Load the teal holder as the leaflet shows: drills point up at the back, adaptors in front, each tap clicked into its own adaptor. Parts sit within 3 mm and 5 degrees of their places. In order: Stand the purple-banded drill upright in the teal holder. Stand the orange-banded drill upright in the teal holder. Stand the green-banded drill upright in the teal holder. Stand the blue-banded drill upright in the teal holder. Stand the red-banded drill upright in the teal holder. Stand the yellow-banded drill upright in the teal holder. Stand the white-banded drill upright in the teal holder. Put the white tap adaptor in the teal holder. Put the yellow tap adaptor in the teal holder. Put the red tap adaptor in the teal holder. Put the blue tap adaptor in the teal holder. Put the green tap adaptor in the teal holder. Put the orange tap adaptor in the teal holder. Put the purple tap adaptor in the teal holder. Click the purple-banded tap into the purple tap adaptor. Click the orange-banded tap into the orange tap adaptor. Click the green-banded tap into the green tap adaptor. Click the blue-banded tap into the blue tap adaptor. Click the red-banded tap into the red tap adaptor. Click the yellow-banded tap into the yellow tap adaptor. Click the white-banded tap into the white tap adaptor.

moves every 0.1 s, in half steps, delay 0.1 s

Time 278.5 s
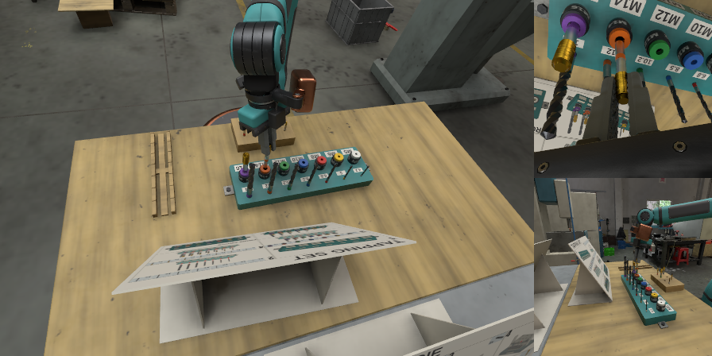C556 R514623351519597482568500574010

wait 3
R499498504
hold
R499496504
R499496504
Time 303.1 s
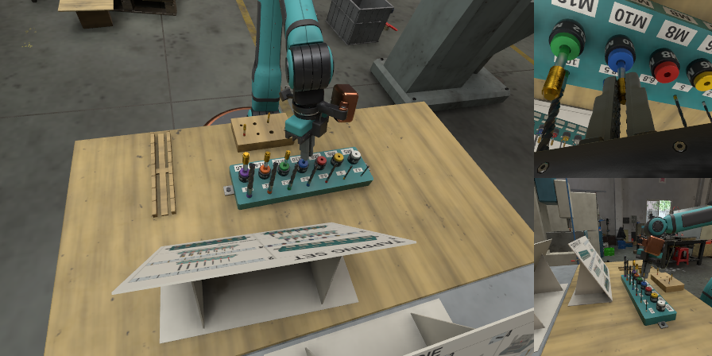C556 R540635358519596482568500574008

hold
hold
hold
hold
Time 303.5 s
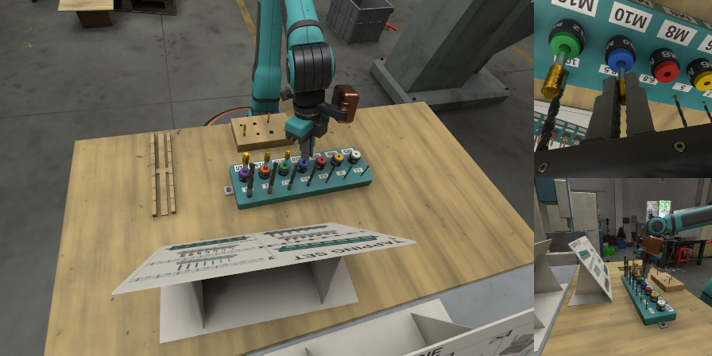C556 R541634358519597482568500574007

R498490502
R498486502
hold
R500490502
hold
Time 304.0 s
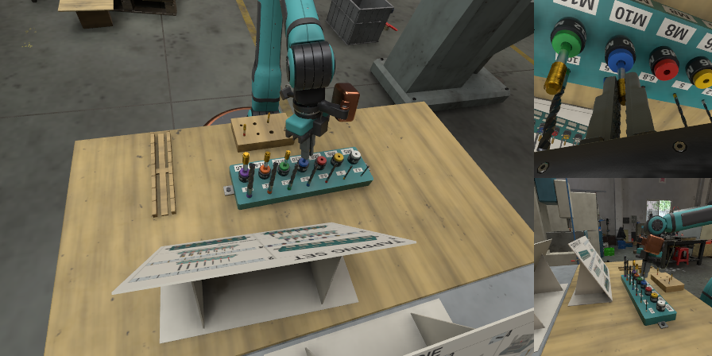C556 R540633358519597482568500574007

hold
hold
R500504502
R500510502500500500514
R500510502
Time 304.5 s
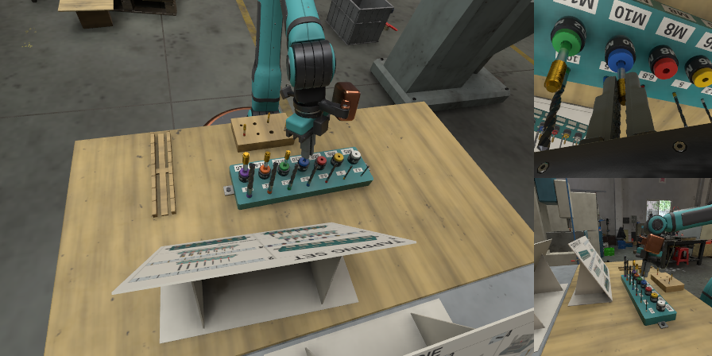C556 R540633358519597482568500574007

hold
hold
R498496502
R498472502
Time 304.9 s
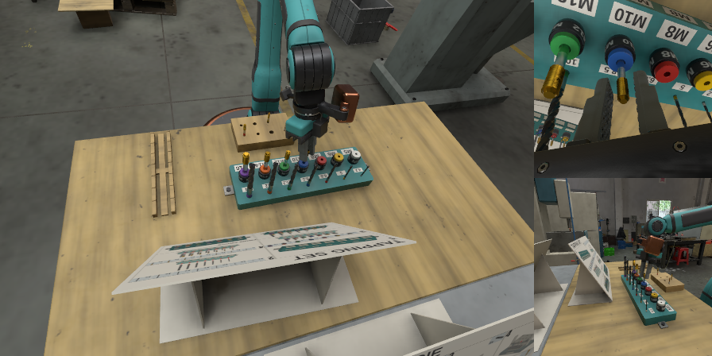C556 R541634358519597482568500574021

R495448505
R471440520
R442446538
R411466558
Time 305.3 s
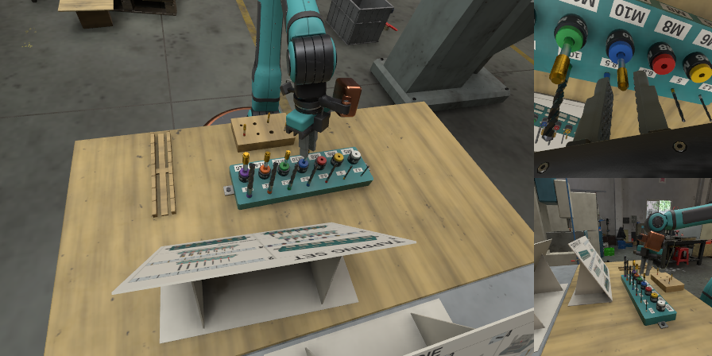C556 R540629359519597482568500574021

R394482570
R386494576
R384502579
R387506575
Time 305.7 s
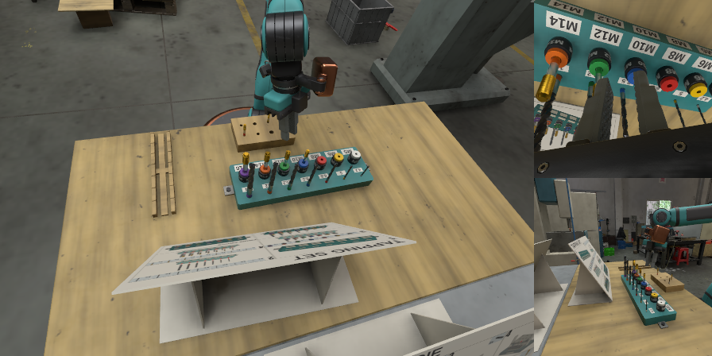C556 R525625368520596482567500574021

R389508573
R392514569
R396520566
R416530555
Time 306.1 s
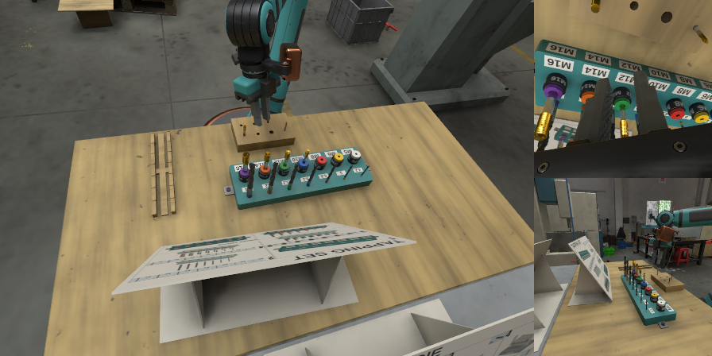C556 R508626379520596482567500574021

R443542537
R470542519
hold
hold
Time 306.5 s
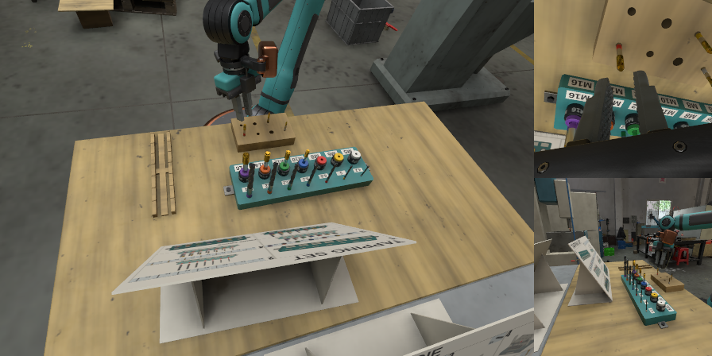C556 R498631386520596482567500574021

hold
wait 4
R498500500
R496500501
hold
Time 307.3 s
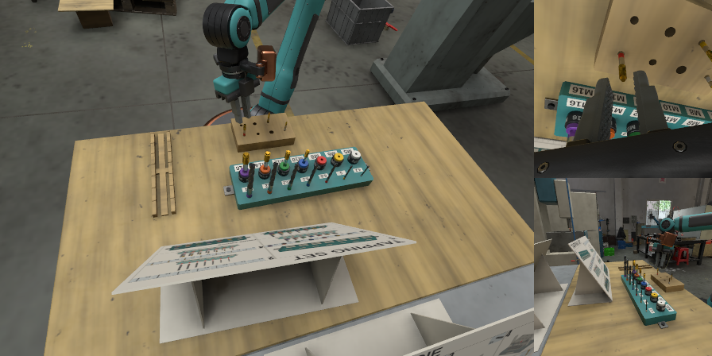C556 R497633386519597482568500574021

hold
hold
R506512493
R511524488
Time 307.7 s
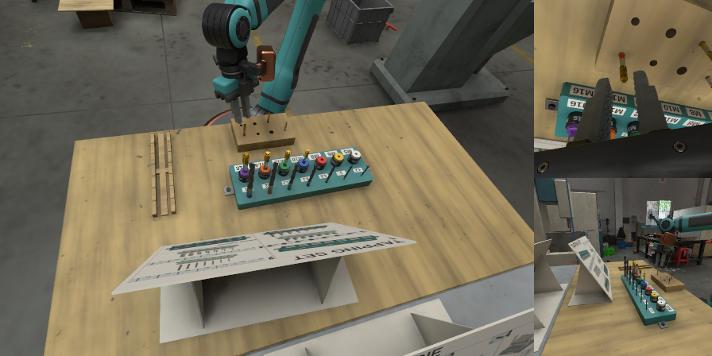C556 R497633386519597482568500574021

R513534487
R508538492
R505538497
R500534498
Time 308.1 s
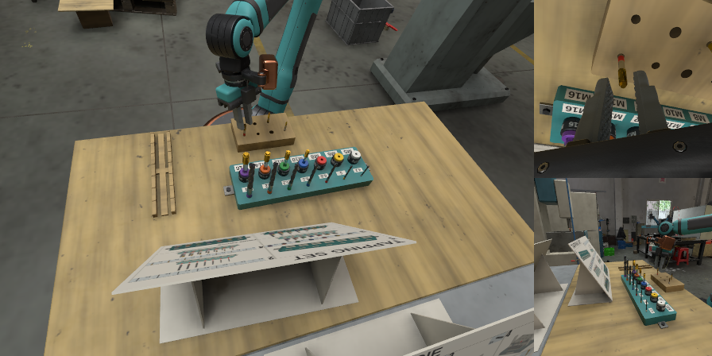C556 R499638385519597483568500574021

R500524500
hold
hold
R498500500500500500479
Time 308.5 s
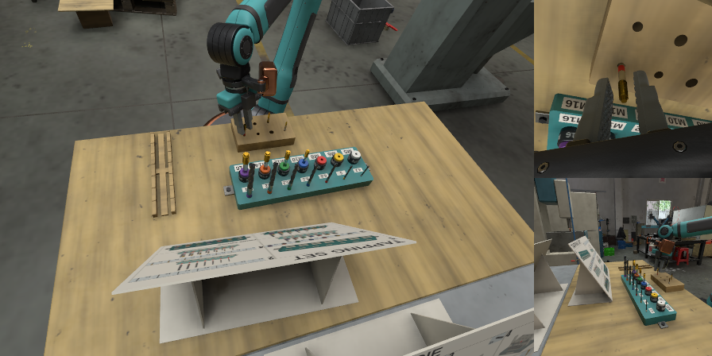C556 R499642384519597482568500574021

hold
hold
hold
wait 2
R500478502
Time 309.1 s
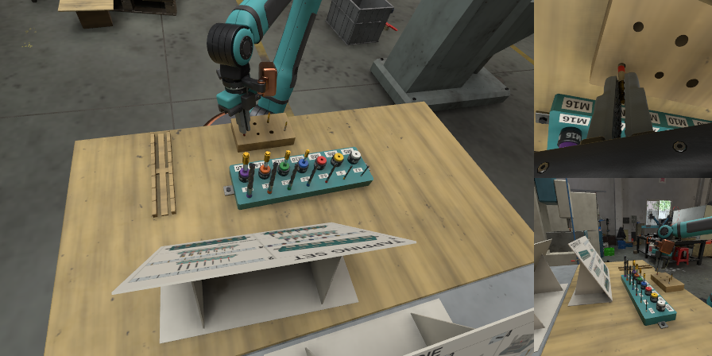C556 R499642384519597482568500574006

R500458502
R500438502
R502432498
R525432489
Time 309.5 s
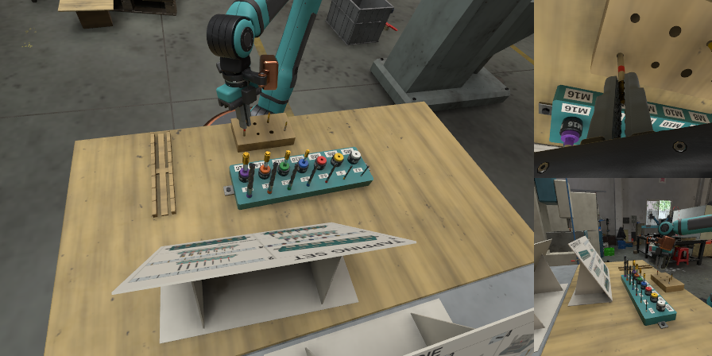C556 R499636384519597482568500574006

R554442479
R581454466
R598466459
R607476456
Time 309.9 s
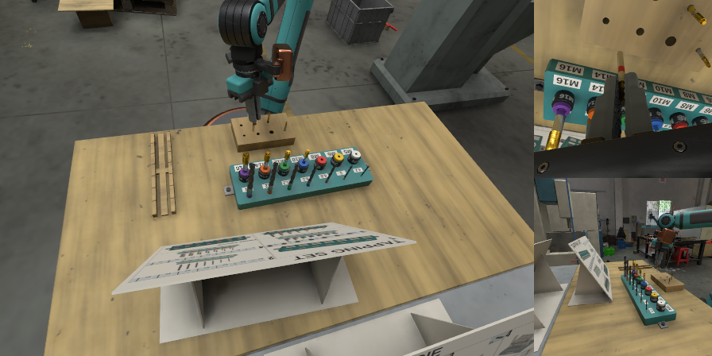C556 R507628381518597483568501574006

R612482454
R617484452
R621484451
R623486449
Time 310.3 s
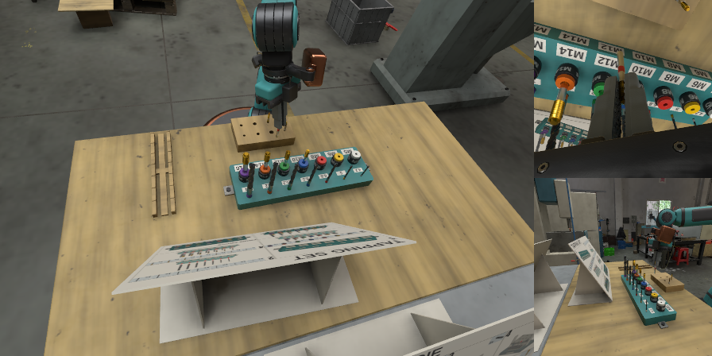C556 R522625375518597483568501574006

R627486450
R625490450
R616500454
R599512461
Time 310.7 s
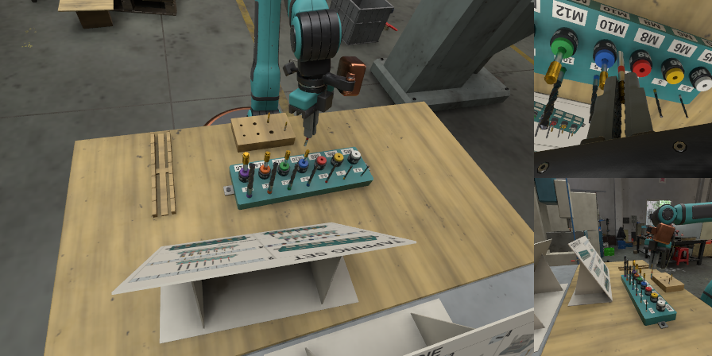C556 R543623366518597483568501574006

R566528476
R535534488
hold
R504514501
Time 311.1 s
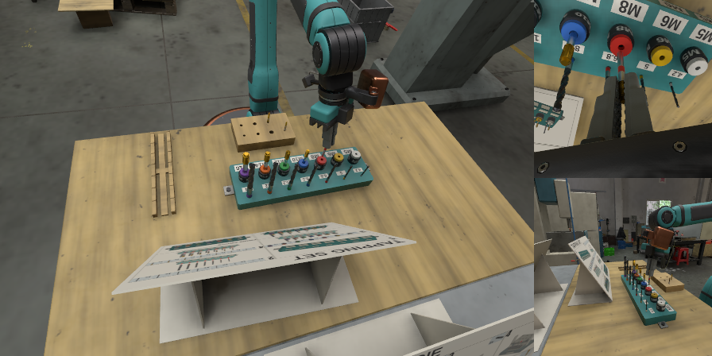C556 R553627362519597483568500574006

hold
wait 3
R498500500
R498502500
R500506500
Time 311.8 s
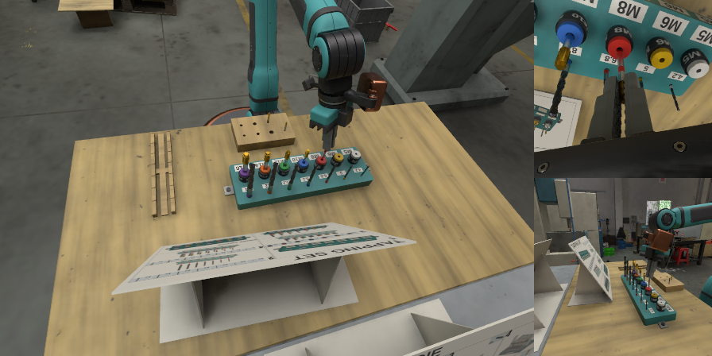C556 R553628362519597483568500574006

R500510502
R500512502
R500514502
R500514502
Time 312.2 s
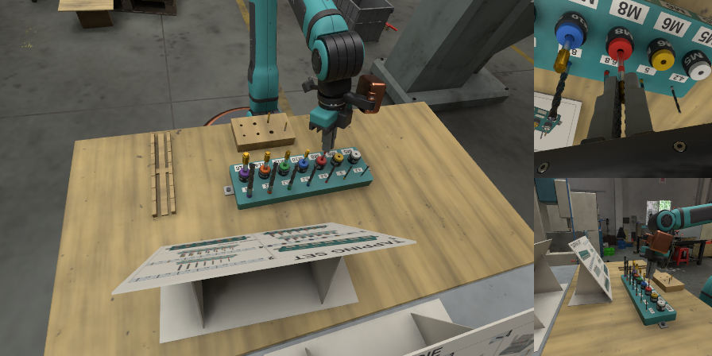C556 R553630362519597482568500574006

R500514502
R498514502
R498514502
R498514502
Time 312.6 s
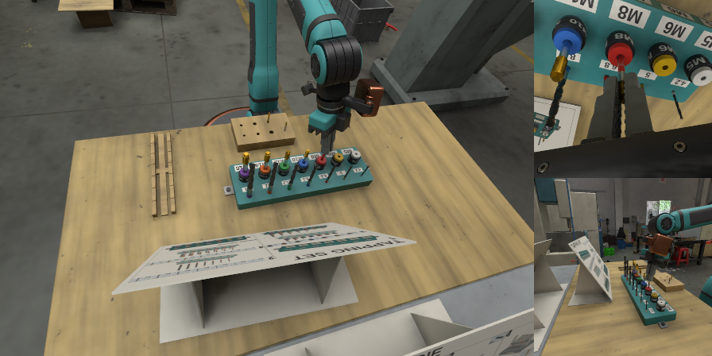C556 R553632362519597483568500574006

R500514502
R500514502
R500514502
R500514502
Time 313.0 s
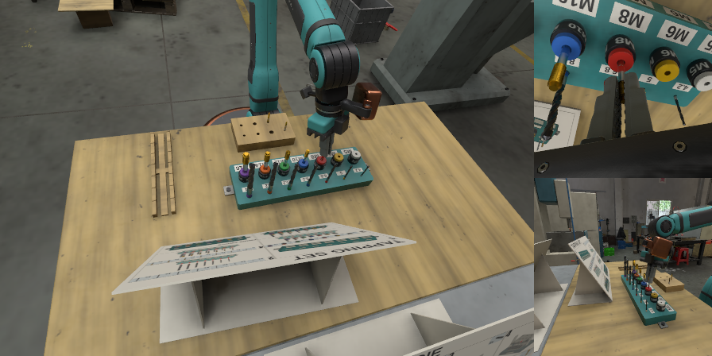C556 R553635362519597483568500574006

R500514500
R500518500
R500522500
R500496500
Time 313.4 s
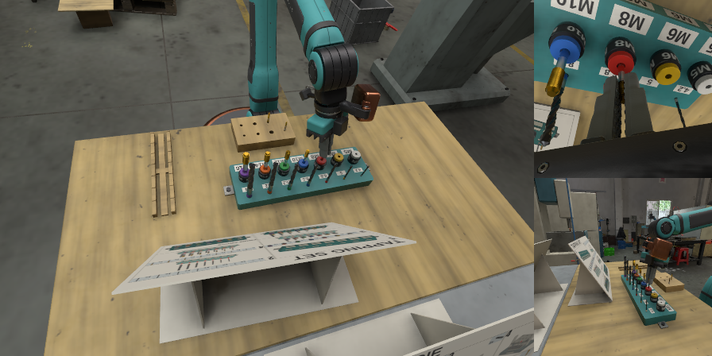C556 R553636362519596482568500574006

hold
hold
hold
hold
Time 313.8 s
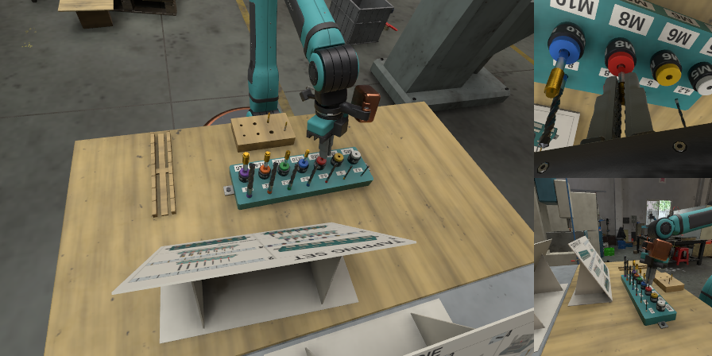C556 R553636362519597483568500574006

hold
R498490502
R498486502
R498486502
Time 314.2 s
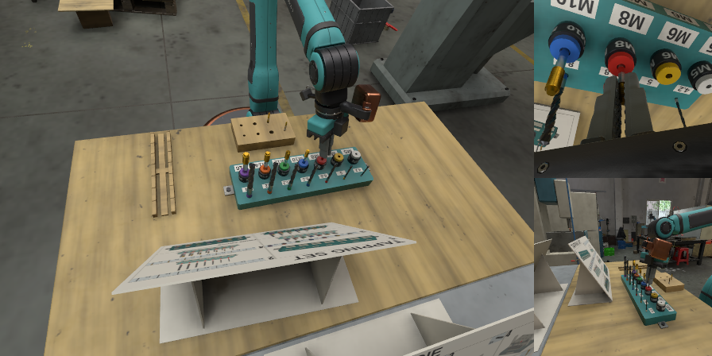C556 R553635362519597483568500574006

hold
R500494502
hold
hold
R500504502
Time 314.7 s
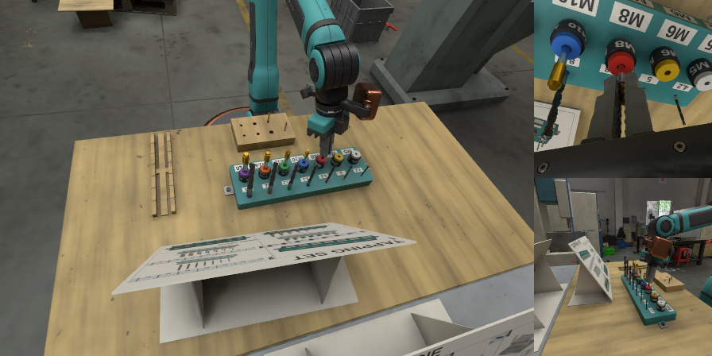C556 R553634362519597483568500574006

R500510502500500500513
R500512502
hold
hold
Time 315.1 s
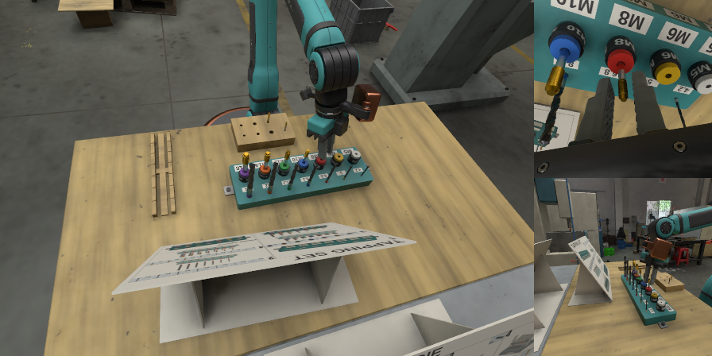C556 R553636362519597483568500574019

R498494502
R498470502
R495446505
R473438529
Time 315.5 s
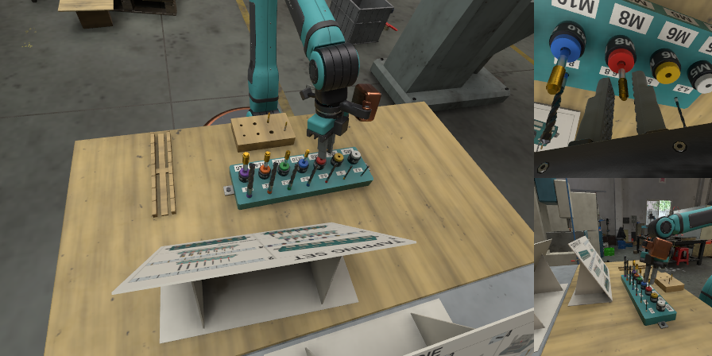C556 R553635362519597483568500574019

R446448558
R417466586
R401482603
R395496609
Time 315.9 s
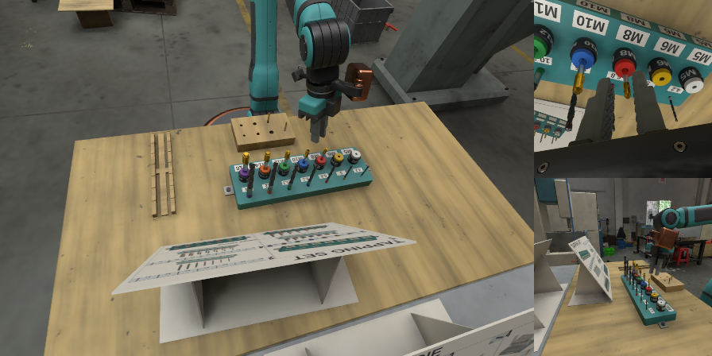C556 R545627370519597482567500574019

R394502611
R400506605
R410508597
R419510587
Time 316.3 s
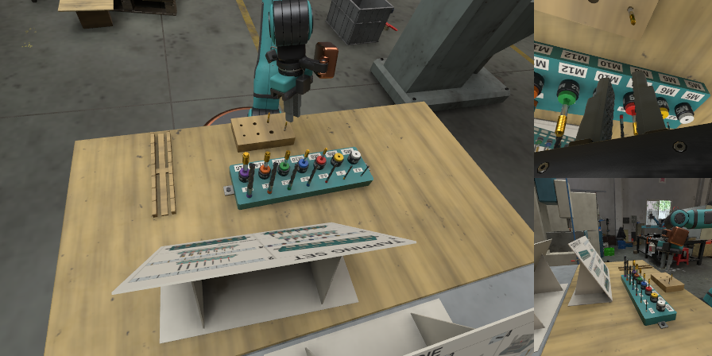C556 R529627386520596482567500574019

R425514576
R431516569
R442524558
R462536538
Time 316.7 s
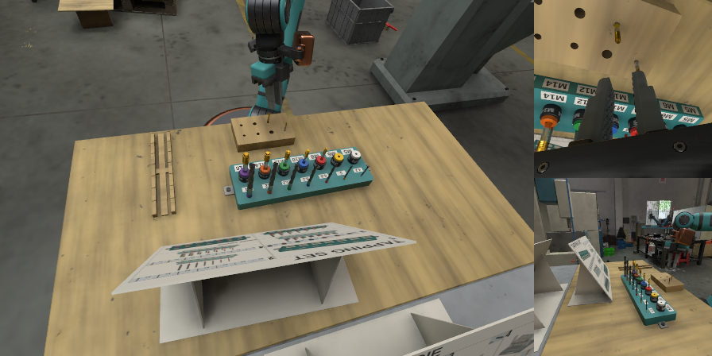C556 R518629398520596482567500574019

R479540519
R490532506
hold
hold
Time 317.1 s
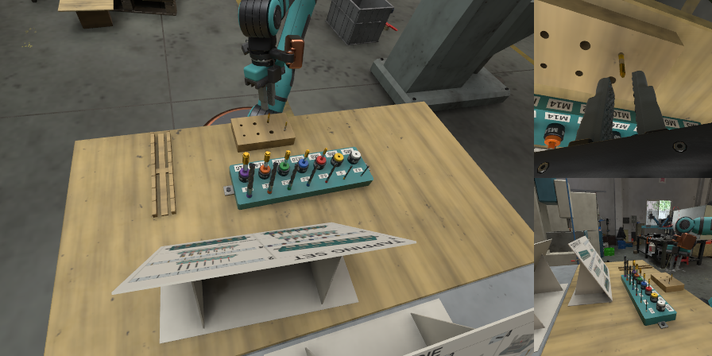C556 R515634402519597482567500574019

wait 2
R498500500
hold
R501504496
R508516490
R511528486
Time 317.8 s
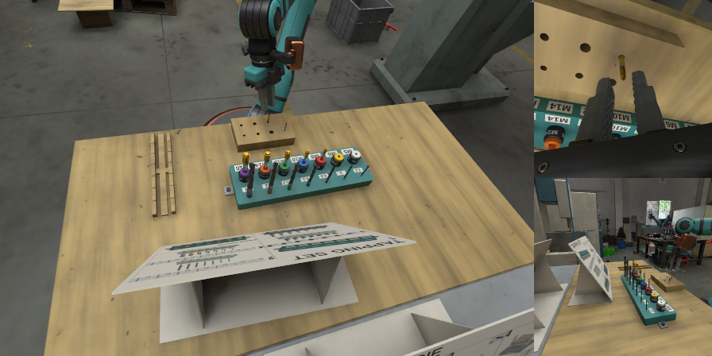C556 R515635402519597482568500574019

R511536488
R506538493
R503536497
R500530498
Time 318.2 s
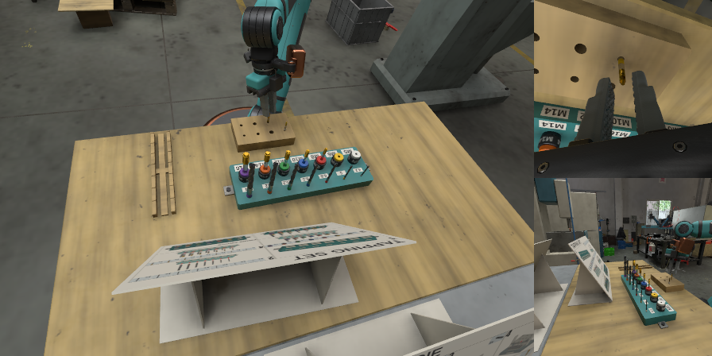C556 R516639400519597483568500574019

R498520500
hold
hold
R498500500500500500481
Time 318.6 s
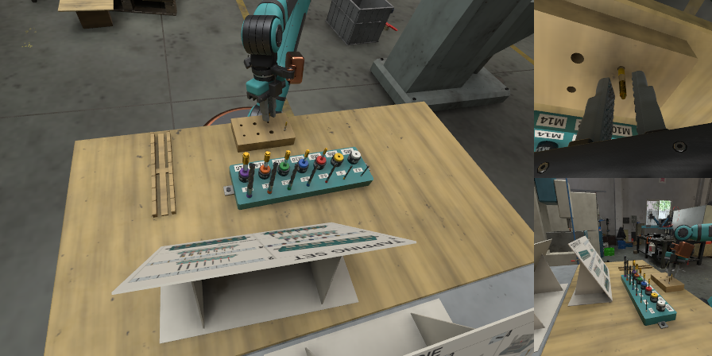C556 R517643400519597483568500574019

hold
hold
hold
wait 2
R498478498
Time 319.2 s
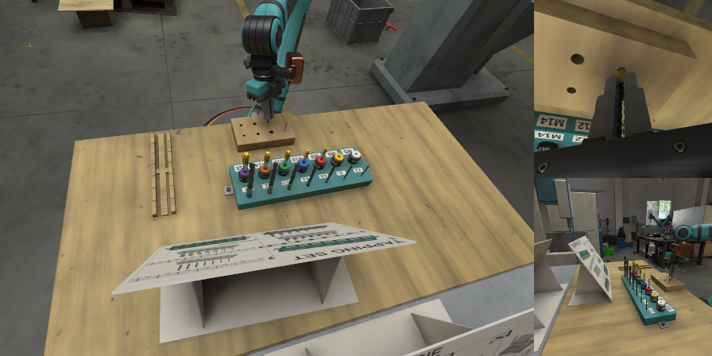C556 R517643400519597482568500574005

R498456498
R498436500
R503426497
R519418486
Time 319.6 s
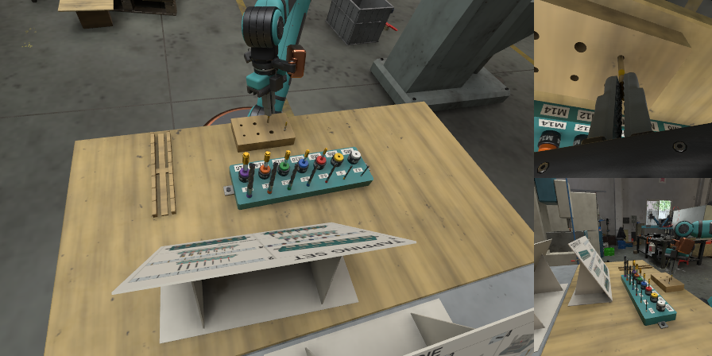C556 R517637400519597482568500574005

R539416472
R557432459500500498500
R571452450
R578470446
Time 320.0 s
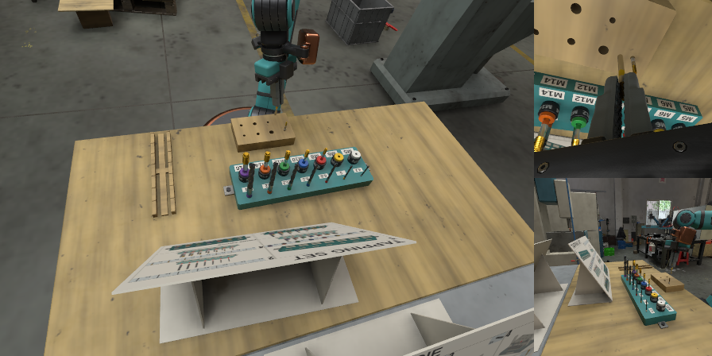C556 R521626397518597483568501574005

R585482441
R592488434
R602494428
R611498422
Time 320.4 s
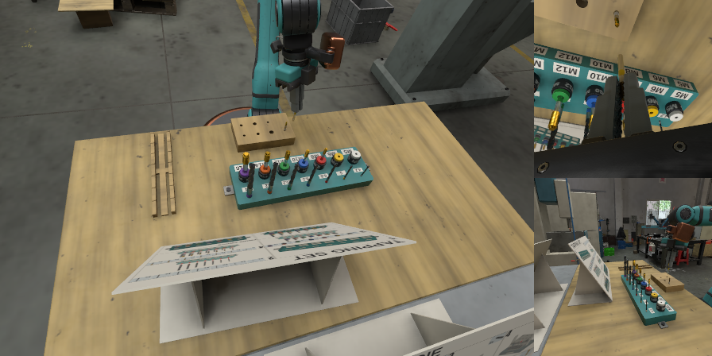C556 R533623389518597483568500573005

R620500419
R622502418
R619508421
R612516426
